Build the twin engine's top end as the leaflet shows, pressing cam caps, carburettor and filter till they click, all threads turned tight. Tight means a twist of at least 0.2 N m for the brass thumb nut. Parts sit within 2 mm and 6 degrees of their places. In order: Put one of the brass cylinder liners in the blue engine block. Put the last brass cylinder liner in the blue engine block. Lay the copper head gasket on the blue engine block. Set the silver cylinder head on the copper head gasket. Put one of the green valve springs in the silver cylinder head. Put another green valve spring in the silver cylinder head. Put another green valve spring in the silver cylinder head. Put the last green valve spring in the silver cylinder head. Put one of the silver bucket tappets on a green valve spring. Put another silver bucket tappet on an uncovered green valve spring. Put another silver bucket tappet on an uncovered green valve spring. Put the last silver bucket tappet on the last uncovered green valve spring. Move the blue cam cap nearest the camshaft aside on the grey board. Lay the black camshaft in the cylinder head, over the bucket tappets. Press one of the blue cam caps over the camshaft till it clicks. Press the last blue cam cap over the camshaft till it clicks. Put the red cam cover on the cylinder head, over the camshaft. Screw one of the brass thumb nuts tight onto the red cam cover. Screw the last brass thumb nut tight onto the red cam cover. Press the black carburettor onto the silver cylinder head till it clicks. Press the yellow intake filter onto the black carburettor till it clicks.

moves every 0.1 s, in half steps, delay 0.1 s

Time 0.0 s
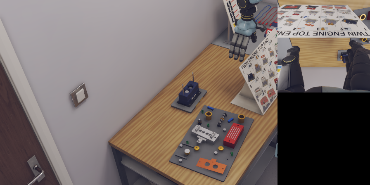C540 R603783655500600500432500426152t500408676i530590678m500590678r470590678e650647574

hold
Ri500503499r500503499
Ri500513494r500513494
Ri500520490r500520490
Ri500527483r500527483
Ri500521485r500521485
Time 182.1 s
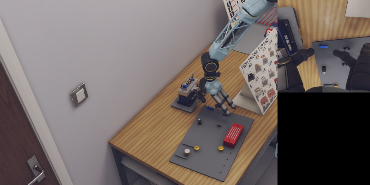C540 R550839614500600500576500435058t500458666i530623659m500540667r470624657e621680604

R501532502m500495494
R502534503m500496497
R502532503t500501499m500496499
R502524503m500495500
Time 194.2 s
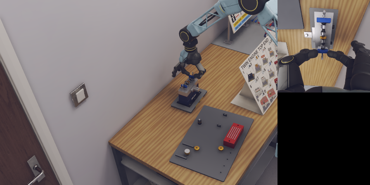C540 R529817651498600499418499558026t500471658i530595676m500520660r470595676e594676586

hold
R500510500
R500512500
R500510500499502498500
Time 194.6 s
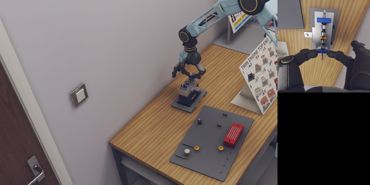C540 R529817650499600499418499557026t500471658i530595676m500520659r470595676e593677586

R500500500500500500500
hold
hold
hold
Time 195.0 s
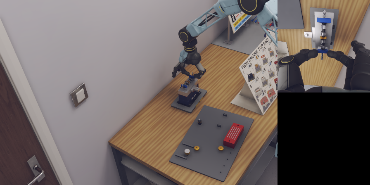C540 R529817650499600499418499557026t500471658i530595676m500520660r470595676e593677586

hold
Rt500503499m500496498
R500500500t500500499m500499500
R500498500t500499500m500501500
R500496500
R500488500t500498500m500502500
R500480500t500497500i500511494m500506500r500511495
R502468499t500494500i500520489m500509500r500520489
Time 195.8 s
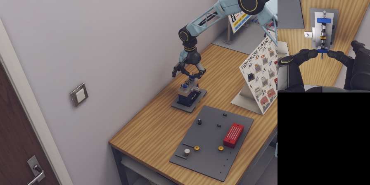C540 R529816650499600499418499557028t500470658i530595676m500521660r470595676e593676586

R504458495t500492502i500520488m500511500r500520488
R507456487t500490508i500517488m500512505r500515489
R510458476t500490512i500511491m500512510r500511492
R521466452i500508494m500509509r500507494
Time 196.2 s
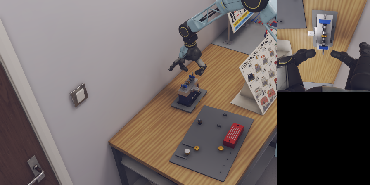C540 R530809649498600499418499557047t500462660i530616664m500533661r470617664e596672583

R532474427t500497505r500505496
R543492400499498498500t500499501i500502499
R550510385t500501499
R552526377499498498500
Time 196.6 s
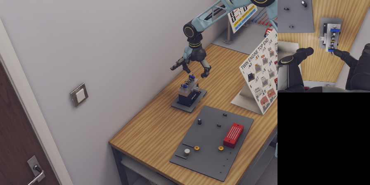C540 R535804636498600500418499557064t500455670i530625657m500542670r470625657e601662574

R553534378t500503497i500501499
R553540381499498498500t500501499
R553546381
R552548384
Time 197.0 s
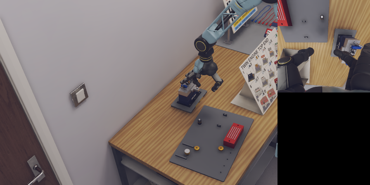C540 R546811612499600500417499556062t500457668i530623658m500542670r470625657e604653564

R552552384499498498500i500502498
R551554387
R550558385
R549558388501500497500
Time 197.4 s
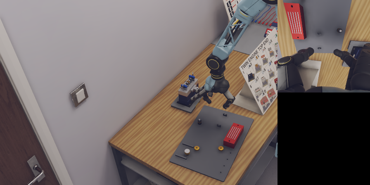C540 R556821589500600500416500555062t500456669i530623659m500542670r470625657e602651556

R549558390
R541550406499498498500
R533542424
R523528451
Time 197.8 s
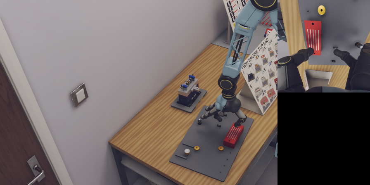C540 R565832567501600501416500554062t500456669i530623659m500542670r470625657e593652550

R515520466
R506510483
R505504493
R501500497
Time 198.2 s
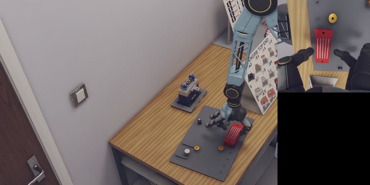C540 R569837559501600500416501554062t500456669i530623659m500542670r470625657e588655548

R500500500
hold
hold
hold
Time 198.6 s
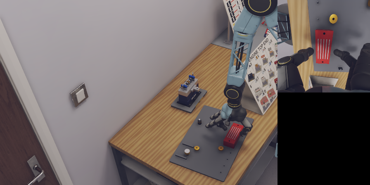C540 R569837559501600500416501554062t500456669i530623659m500542670r470625657e588655548

R499510498
R499520498
R499530498
R499532498
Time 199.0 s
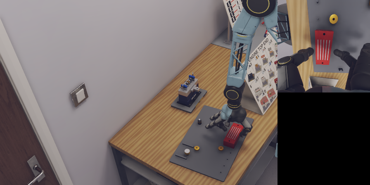C540 R569839559501600500416501554062t500456669i530623659m500542670r470625657e587656548

R499528498
R499522498
R500512500
R502506499
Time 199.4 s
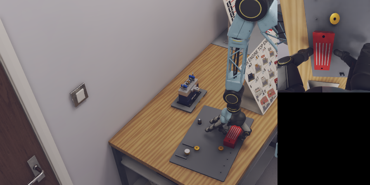C540 R568845558501600500416501554062t500456669i530623659m500542670r470625657e581661551

R500502500
hold
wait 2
Rt500504494i500502498m500496495
Rt500505492m500494492
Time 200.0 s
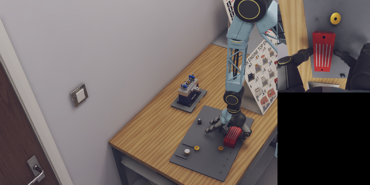C540 R568846558501600500416501554062t500456669i530623659m500542670r470625657e580662551

Rm500495493
Rt500501500m500495495
Rt500497505m500495497
Rt500500505m500497500
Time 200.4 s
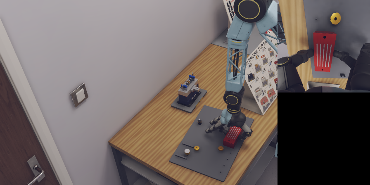C540 R568846558501600500416501554052t500460662i530622660m500536662r470625657e580662551

Rt500506501i500499500m500492499r500496503
Rt500512498i500495504m500488497r500492507
Ri500493506m500487496r500493506
Rt500511494i500494504m500486493r500492506
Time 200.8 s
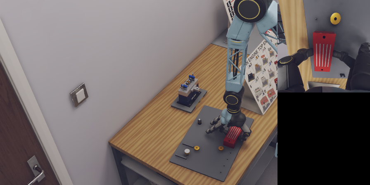C540 R568846558501600500416501554049t500461666i530617664m500533662r470621660e580662551

Rt500511494i500495503r500492506
Ri500496503r500492506
Ri500492505m500487495r500492505
Ri500494504r500495503
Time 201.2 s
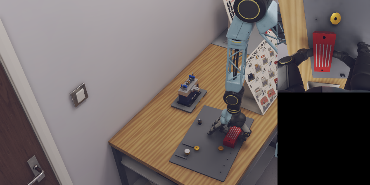C540 R568846558501600500416501554048t500462664i530610669m500533660r470612668e580662551

R500490500i500497501
R500478500i500498501r500495502
R499460503i500497501m500487496r500495503
R498444505i500495502r500494503
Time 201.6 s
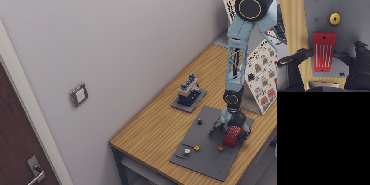C540 R568844558501600500416501554048t500461663i530604672m500533660r470605672e582660550

R488424520i500496502r500494503
R479412539i500495502r500496502
R462410567t500511496i500495502r500497501
R450414590
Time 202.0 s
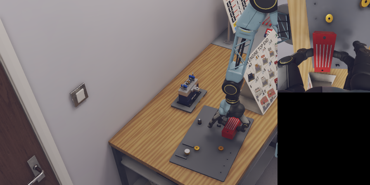C540 R566830562500600500416500554048t500462663i530599675m500533660r470598675e595650546

R439426605r500498501
R437436613
R435448617500502500500
R431456619
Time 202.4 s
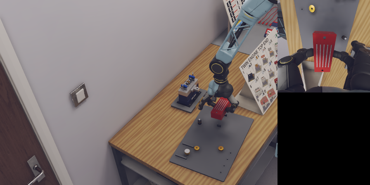C540 R555815582501600500416501554048t500462663i530595676m500533661r470596676e605646549

R432464620
R430468621
R431474623m500488497r500499500
R430480621503502501500
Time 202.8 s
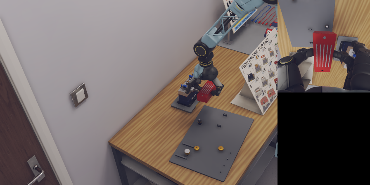C540 R542807606501600499416501555048t500462663i530595676m500533661r470595676e602651559

R431488623
R432492620
R443502598
R461508570
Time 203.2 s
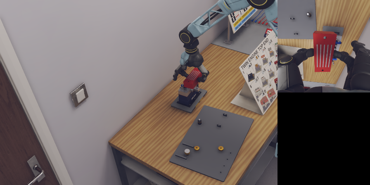C540 R528804630501600499417501555048t500462663i530595676m500534661r470594676e595662570

R479510537
R491506517
R497504504
R499502498
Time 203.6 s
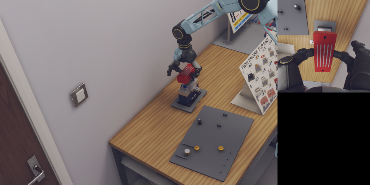C540 R523805640501600500417501555048t500462663i530595676m500534661r470594676e591669576

R499500498
hold
hold
hold
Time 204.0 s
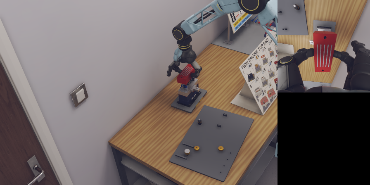C540 R522806640501600500417500555048t500462663i530595676m500534661r470594676e591669576

hold
R502502499504500503500
R501506497508500507500
R502508495509500509500
R501508497
R500508500
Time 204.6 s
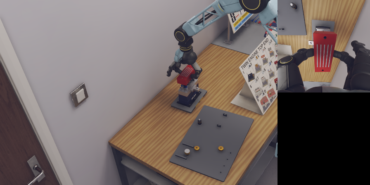C540 R522807640497600504417495555048t500462663i530595676m500534661r470594676e592668575

R501510502
R500510500
R502510499
R500510500
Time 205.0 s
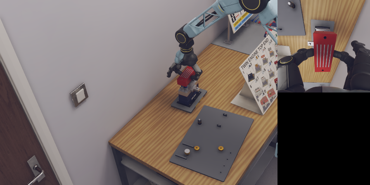C540 R522809640496600505417494555048t500462663i530595676m500534661r470594676e591668575

R502510499
R500510500
R500510500
R500510500
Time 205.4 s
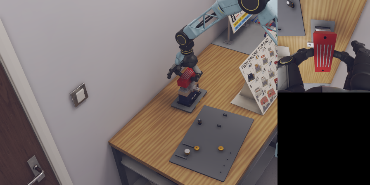C540 R522811640496600505417494555048t500462663i530595676m500534661r470594676e591669576

R500510500
R502510499
R500510500
R500508500
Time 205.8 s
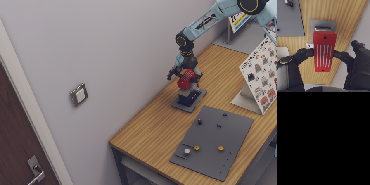C540 R522814640496600505417494555048t500462663i530595676m500534661r470594676e590670576

R500508500
R500510500
R502512499
R500510500
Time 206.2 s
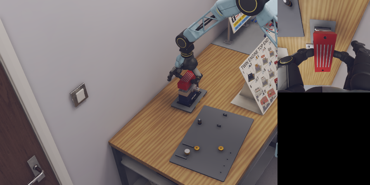C540 R522816640496600505417494555048t500462663i530595676m500534661r470594676e589671577

R500498500
hold
hold
hold
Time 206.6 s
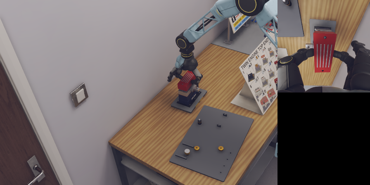C540 R522816640496600505417494555048t500462663i530595676m500534661r470594676e589672577

hold
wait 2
R499502498
R499506498
R499510498
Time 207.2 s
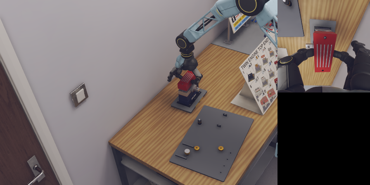C540 R522816640496600505417494555048t500462663i530595676m500534661r470594676e589672577

R499512498
R499512498
R498512497
R499498498
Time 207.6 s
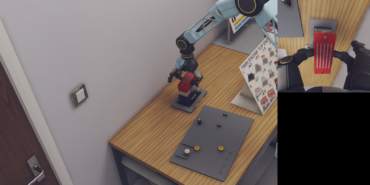C540 R522818640496600505417494555048t500462663i530595676m500534661r470594676e588673578

hold
hold
hold
hold
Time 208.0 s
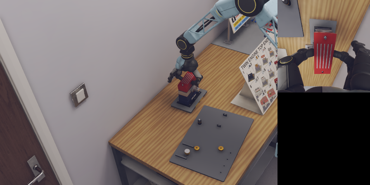C540 R522818640496600505417494555048t500462663i530595676m500534661r470594676e589673578

hold
R498500497
R498504497
R499508498
R499512498
R500500500
R499498498
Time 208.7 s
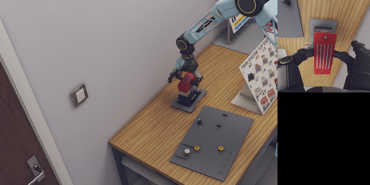C540 R523819640496600505417494555048t500463662i530595676m500534661r470594676e588673578

hold
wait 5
R499500498500502500500
R499500498498502501500
R499500498497500502500
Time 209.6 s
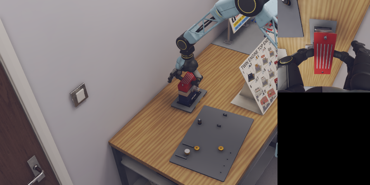C540 R523818640496600505417494556048t500463662i530595676m500534661r470594676e588673578

R499502498493498504500
R499504498493498504500
R499506498493498504500
R497506499493500504500
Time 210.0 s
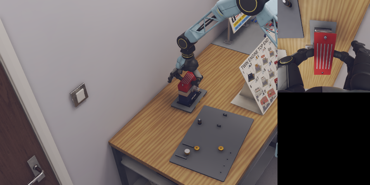C540 R523819640494600502417494555048t500463662i530595676m500534661r470594676e591673580

R496508497493500504500
R496510497493498504500
R500500500500500500500
R499498498500500500500
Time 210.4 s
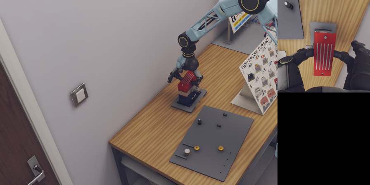C540 R522819640492600498417494555048t500463662i530595676m500534661r470594676e593674583

hold
hold
hold
hold
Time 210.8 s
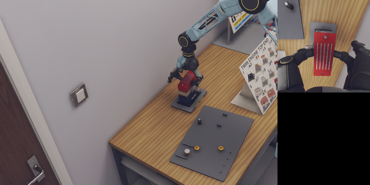C540 R522819640492600498417494555048t500463662i530595676m500534661r470594676e593674583

R499500498496500500500
R500500500
R501500502497500502500
R501500502
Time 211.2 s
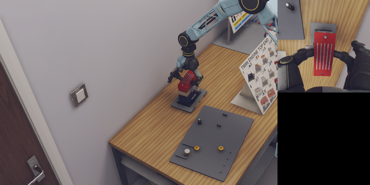C540 R522819640492600496417495555048t500463662i530595676m500534661r470594676e593674584

R501500502498500501500
hold
hold
hold
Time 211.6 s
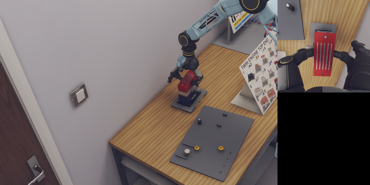C540 R522819640491599495417495555048t500463662i530595676m500534661r470594676e594675585

R501502502498500501500
hold
R502502503497500502500
R502502503497500502500
R502502503497500502500
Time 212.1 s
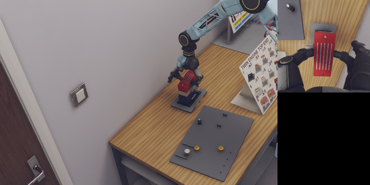C540 R522819640490599494417495555048t500463662i530595676m500534661r470594676e595675586

R502502503497500502500
hold
hold
hold
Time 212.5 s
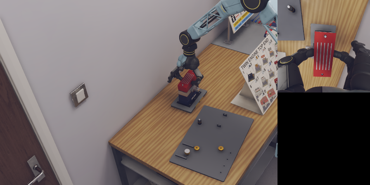C540 R522819640489599492417495555048t500463662i530595676m500534661r470594676e596675587

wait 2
R501502502
R501500502
R501498502497500504500
R501498502494500506500
R501496502491500505500
R500496500491500505500
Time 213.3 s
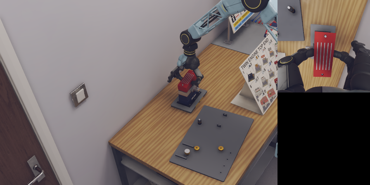C540 R523819640487599491417494555048t500463662i530595676m500534662r470594676e597676588

R500494500492500507500
R502494499494500506500
hold
R500498500
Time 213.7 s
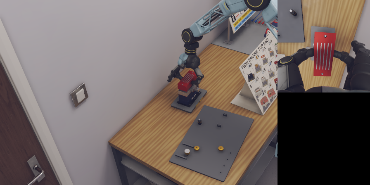C540 R522818640484598486417494555048t500463662i530595676m500535662r470594676e600677591

hold
hold
R500500500
R501504502499500498500
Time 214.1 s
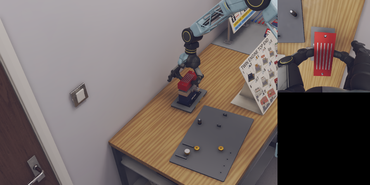C540 R522818640483597485417494555048t500463663i530595676m500535662r470594676e601677591

R501506502
R501508502
R500508500499500498500
R500508500
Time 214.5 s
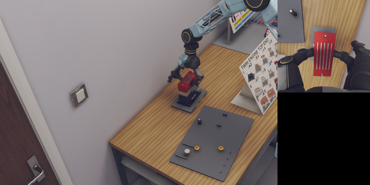C540 R522819640484598485417495556048t500463663i530595676m500535662r470594676e600678592

R501510502501498497500
R501508502
hold
R500498500
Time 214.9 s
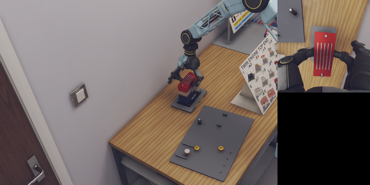C540 R522821640486598485417496555048t500463662i530595676m500535661r470594676e599679592

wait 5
R501498502t500506497m500493498
Rt500500499m500499500
R501496502t500499501m500500501
Rt500499502m500501502
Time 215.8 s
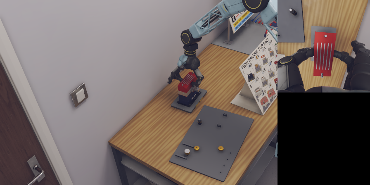C540 R522820640486598485417496555050t500462662i530595676m500535662r470594676e599678592

R500492500t500499503m500501503
R500488500t500499503m500501503
R500480500t500496507m500503507
R500474500t500497505
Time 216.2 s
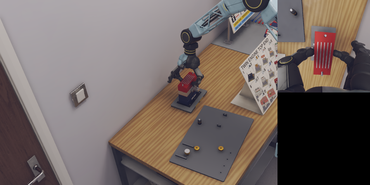C540 R522819640486598485416496555054t500460666i530595676m500537665r470594676e599678591

R500468500t500498502i500512494m500502503r500513494
R500466500i500520489m500501501r500517491
R500470500t500500498i500520488m500501500r500517490
R500478500i500516489r500514490
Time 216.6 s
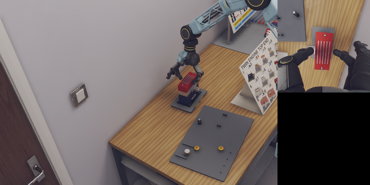C540 R523813640486598485416496555061t500456671i530606671m500540670r470605672e601675590

R500488500i500511492m500501500r500513490
R500492500i500507494r500510492
hold
Ri500503497r500503497
